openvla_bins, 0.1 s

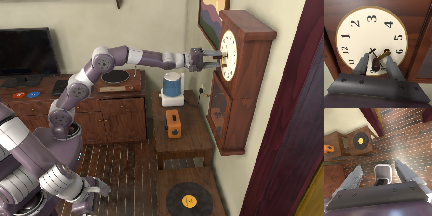R -183 312 782, 38 60 71, 6 75 -66, 94. L 247 -218 1092, 99 -6 8, -2 71 70, 50. Camera 1997, -1 -81 -58

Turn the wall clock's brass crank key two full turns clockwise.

128 127 129 128 128 128 255 127 126 129 122 127 127 135
